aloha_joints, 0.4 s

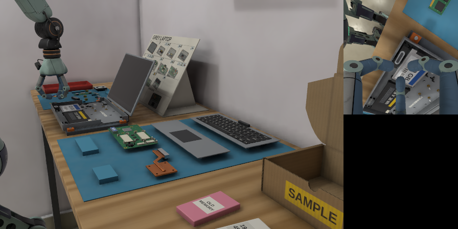R joints -21 -3 142 -7 33 27, 238 99 57, -1 -1 -100, 100 0 -1, 28, tips 0 -22 133, 19 11 132, -19 11 132. Torso joints 210. Base. Camera 99 -1183 345, 41 87 -28, 90 -43 -2
[-0.375, -0.058, 2.470, -0.124, 0.578, 0.474, 0.20, 0.000, -0.022, 0.133, 0.019, 0.011, 0.132, -0.019, 0.011, 0.132, 0.210, 0.000, 0.000, 0.000]

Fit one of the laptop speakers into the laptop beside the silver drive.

[-0.377, -0.057, 2.469, -0.126, 0.579, 0.476, 0.60, 0.000, -0.057, 0.148, 0.051, 0.029, 0.149, -0.051, 0.030, 0.149, 0.210, 0.000, 0.000, 0.000]
